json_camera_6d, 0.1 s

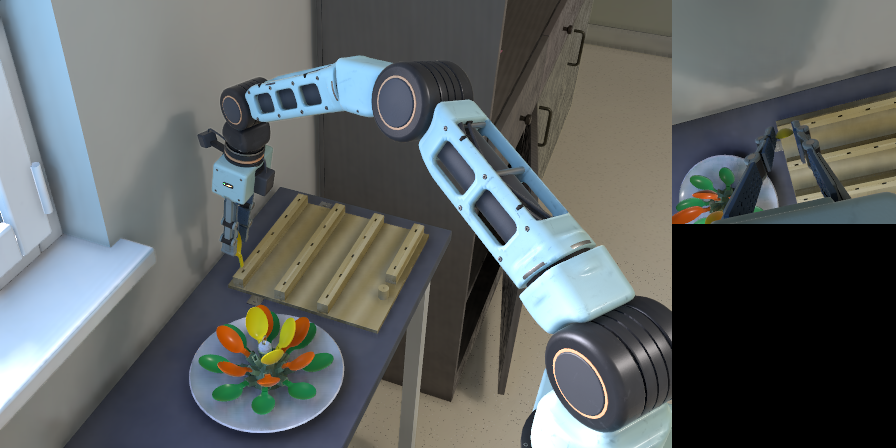R -175 23 1366, -16 73 67, 39 -57 72, 29. Base. Camera 968, 0 -78 -62
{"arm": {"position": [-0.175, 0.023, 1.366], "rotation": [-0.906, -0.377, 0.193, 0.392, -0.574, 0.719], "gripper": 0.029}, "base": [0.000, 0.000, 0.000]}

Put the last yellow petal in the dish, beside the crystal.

{"arm": {"position": [-0.176, -0.002, 1.328], "rotation": [-0.928, -0.330, 0.171, 0.346, -0.598, 0.723], "gripper": 0.028}, "base": [0.000, 0.000, 0.000]}
